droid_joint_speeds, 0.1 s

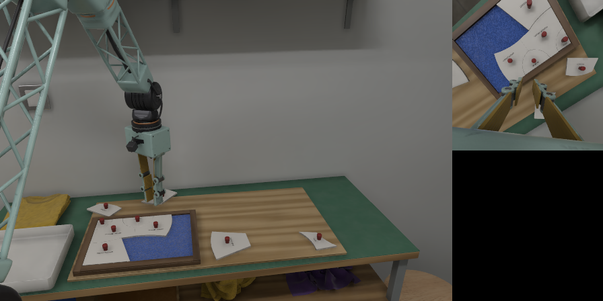R joints 23 29 115 0 36 21, 645 -262 93, 0 0 -100, 70 72 0, 30. Torso joints 12. Base. Camera -423 -353 691, 91 -13 -39, -15 -99 -1

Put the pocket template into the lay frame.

[-0.01, 0.00, 0.01, -0.01, 0.00, 0.02, 0.83, 0.000, 0.000, 0.172, 0.00]
